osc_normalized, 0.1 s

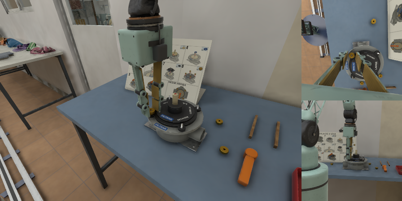R 582 -227 121, 0 0 -100, 98 -19 0, 35. Base. Camera 276 -490 406, 64 55 -54, 62 -78 -6

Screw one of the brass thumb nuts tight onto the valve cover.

[0.000, 0.000, 0.000, 0.000, 0.000, 0.000, 0.86, 0.000, 0.000, 0.000]
